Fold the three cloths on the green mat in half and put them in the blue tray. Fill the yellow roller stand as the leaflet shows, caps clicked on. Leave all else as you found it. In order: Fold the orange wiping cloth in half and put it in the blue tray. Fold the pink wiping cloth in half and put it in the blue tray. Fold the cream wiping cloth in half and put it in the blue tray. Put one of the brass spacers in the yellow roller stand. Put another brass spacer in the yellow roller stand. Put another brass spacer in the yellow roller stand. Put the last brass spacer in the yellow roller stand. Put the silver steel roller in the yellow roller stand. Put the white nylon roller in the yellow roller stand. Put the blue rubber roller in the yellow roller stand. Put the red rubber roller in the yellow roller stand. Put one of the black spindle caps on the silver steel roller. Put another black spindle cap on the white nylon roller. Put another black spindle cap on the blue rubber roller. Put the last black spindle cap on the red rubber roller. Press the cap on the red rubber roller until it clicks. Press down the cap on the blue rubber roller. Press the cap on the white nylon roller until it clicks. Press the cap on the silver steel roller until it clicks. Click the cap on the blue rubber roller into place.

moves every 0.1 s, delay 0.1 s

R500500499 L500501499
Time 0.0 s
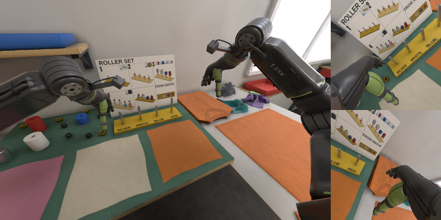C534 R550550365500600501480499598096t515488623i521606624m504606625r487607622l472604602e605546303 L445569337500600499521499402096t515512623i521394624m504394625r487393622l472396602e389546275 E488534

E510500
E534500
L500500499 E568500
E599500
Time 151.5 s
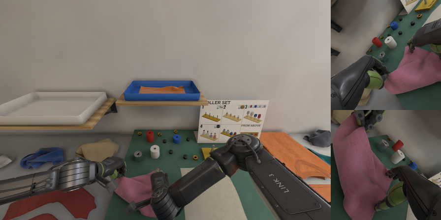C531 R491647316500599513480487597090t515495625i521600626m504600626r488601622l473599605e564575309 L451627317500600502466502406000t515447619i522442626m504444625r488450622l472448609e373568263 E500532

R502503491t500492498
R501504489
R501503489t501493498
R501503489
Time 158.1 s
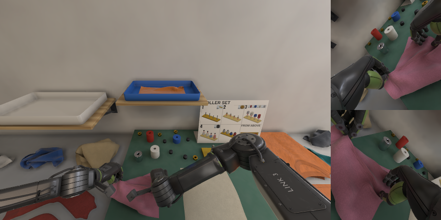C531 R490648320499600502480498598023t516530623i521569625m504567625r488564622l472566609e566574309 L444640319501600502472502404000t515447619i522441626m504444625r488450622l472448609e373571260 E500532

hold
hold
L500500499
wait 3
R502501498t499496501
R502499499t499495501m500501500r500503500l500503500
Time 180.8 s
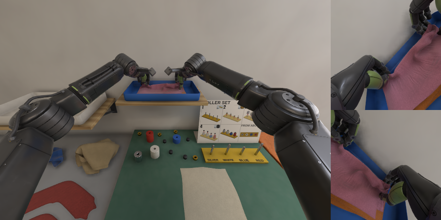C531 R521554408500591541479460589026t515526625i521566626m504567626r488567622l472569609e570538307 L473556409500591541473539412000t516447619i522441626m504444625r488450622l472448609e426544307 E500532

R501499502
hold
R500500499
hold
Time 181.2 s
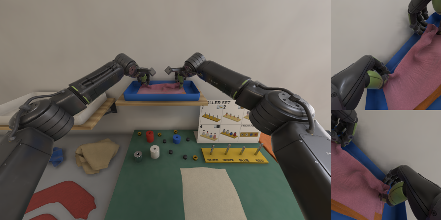C531 R521553410500591541480460589030t515525624i521569625m504570626r488570622l472572609e569538307 L473556409500591541473539412000t516447619i522441626m504444625r488450622l472448609e426544307 E500532

hold
R500498500
R501496502
R501493502
R501492502
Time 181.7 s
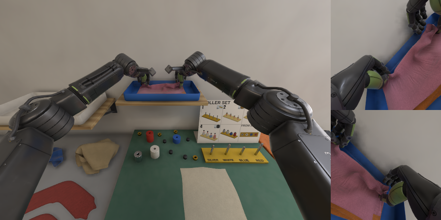C531 R521552411500591541479460589030t515525624i521569625m504570626r488570622l472572609e567538307 L473556409500591540473539412000t516447619i522441626m504444625r488450622l472448609e426544307 E500532

R501491501
R501491499t500499500i500501500m500501500r500501500l500501500
R501491498
R502491497t500498500i500501500m500501500r500502500l500501500
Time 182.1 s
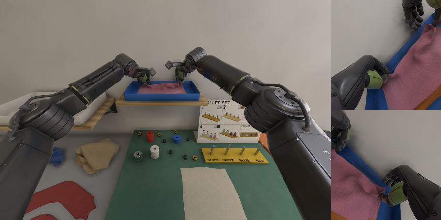C531 R522548411500591541479460589031t515524624i521570625m504570626r488570622l472573609e564536307 L473556409500591541473539412000t516447619i522441626m504444625r488450622l472448609e426544307 E500532

R502492496
R502492495i500501500m500501500l500501500
R501493495
R501495495
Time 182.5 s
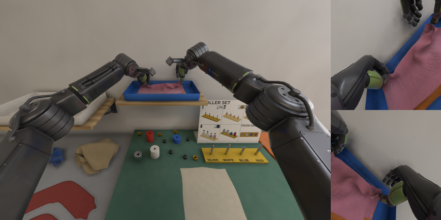C531 R522544410500591541479460589033t515523624i521571625m504571626r488572622l472573609e565534306 L473556409500591541473539412000t516447619i522441626m504444625r488450622l472448609e426544307 E500532

hold
hold
hold
hold
R498501495t500501500m500499500r500498500l501498500
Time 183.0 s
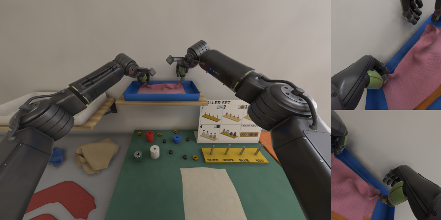C531 R522544409500591541480460589034t515523624i521571625m504571626r488572622l472574609e566534306 L473556409500591540473539412000t516447619i522441626m504444625r488450622l472448609e426544307 E500532

R496501492t501508498i500497499m500497499r500495500l501495500
R496501490t500505500i500496500m500495500
R495502489m500495500r500494500l500495500
R495504489t499501501i500497501m500495500l500496500
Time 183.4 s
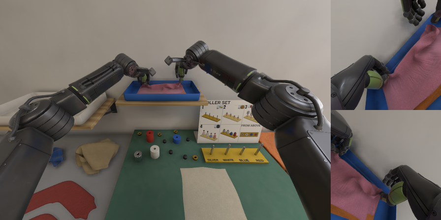C531 R520544406500591541480460589025t515528624i521568625m504567625r488566622l473568609e569533305 L473556409500591541473539412000t516447619i522441626m504444625r488450622l472448609e426544307 E500532

R495505489t500503500i500496500m500495500r500495500l500495500
R497506490t500504500i500495500m500496500
R498507491t500503499i500497499m500499499
R498510492t501514496i500492498m500496499
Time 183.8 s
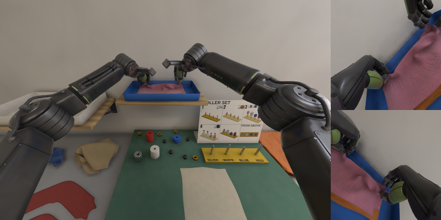C531 R519547402500591541480460589016t515531624i521563625m504562625r488562622l473563609e572534305 L473556409500591541473539412000t516447619i522441626m504444625r488450622l472448609e426544307 E500532

R499513493t500504499i500498500m500498500
R499515493t501511496i499494498m500496499
R499515494t499493502i500503501m500501500r500499500l500499500
R499511496t500502500i500499500m500499500r500495500l500495500
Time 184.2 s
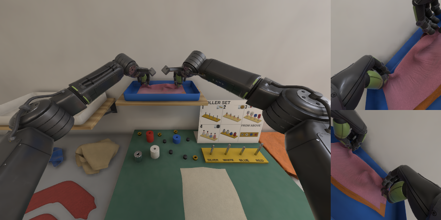C531 R518553400500591541480460589003t516540621i521558624m504559624r488561622l473563609e576536305 L473556409500591540473539412000t516447619i522441626m504444625r488450622l472448609e426544307 E500532

R499508497t501508498i500496499m500497499
R500504500t500495502i500502501m500501501r500500499l500501500
R500502504t499492502i500503501m500503501r500504500l500504500
R500501507
